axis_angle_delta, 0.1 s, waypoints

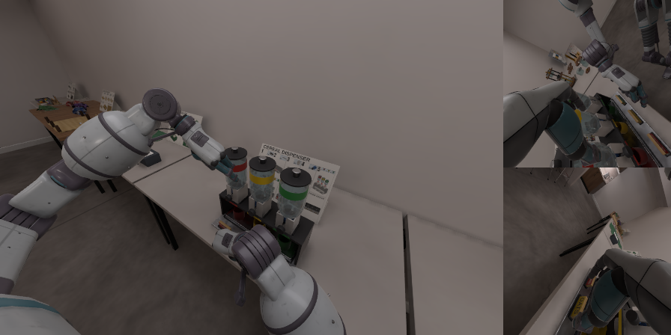R 475 212 125, 44 -5 -89, 10 100 -1, 60, tips 21 3 153, 21 113 155, 9 54 92. L 576 303 364, 42 -12 -90, 26 97 -1, 60, tips 21 -3 153, 21 -112 155, 9 -54 92. Base. Camera 194 35 688, 76 33 -56, 39 -92 0

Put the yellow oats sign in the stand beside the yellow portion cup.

right position: -2.8 -1.7 1.8; rotation: -0.02 0.05 1.00 8.5; gripper: 6.0; thumb: 0.0 -0.1 0.0; index: 0.0 0.0 0.0; middle: 0.0 0.0 0.0
left position: 0.1 -0.1 0.0; rotation: 0.17 -0.01 0.99 0.5; gripper: 6.0; thumb: 0.0 0.0 0.0; index: 0.0 0.0 0.0; middle: 0.0 0.0 0.0
base: 0.0 0.1 0.0
